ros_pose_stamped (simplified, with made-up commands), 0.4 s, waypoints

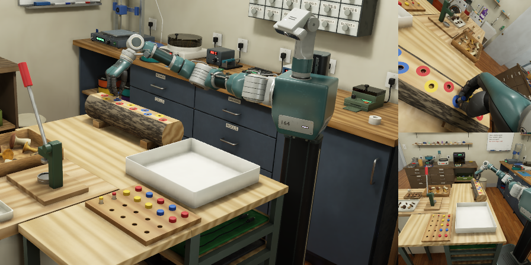R 158 -749 152, -2 1 -100, 96 -29 -2, 4, tips 16 37 124, 23 56 125, 6 55 125, -10 43 56, -22 42 51. Base. Camera 1965 555 800, -84 -42 -34, -47 88 6
pose: {position: {x: 0.1579, y: -0.7491, z: 0.1518}, orientation: {x: -0.803, y: -0.596, z: 0.005, w: 0.007}}
gripper: {position: 0.0037}
thumb: {thumb_x: 0.0155, thumb_y: 0.0365, thumb_z: 0.1238}
index: {index_x: 0.0235, index_y: 0.0558, index_z: 0.1252}
middle: {middle_x: 0.0060, middle_y: 0.0547, middle_z: 0.1247}
ring: {ring_x: -0.0099, ring_y: 0.0431, ring_z: 0.0558}
little: {little_x: -0.0219, little_y: 0.0422, little_z: 0.0508}
base: {forward: 0.0000, left: 0.0000, turn_left: 0.000}

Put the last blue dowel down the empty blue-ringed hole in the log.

pose: {position: {x: 0.1573, y: -0.7495, z: 0.1409}, orientation: {x: -0.803, y: -0.596, z: 0.005, w: 0.007}}
gripper: {position: 0.0000}
thumb: {thumb_x: 0.0163, thumb_y: 0.0444, thumb_z: 0.1214}
index: {index_x: 0.0226, index_y: 0.0524, index_z: 0.1239}
middle: {middle_x: 0.0055, middle_y: 0.0507, middle_z: 0.1230}
ring: {ring_x: -0.0102, ring_y: 0.0425, ring_z: 0.0561}
little: {little_x: -0.0216, little_y: 0.0422, little_z: 0.0507}
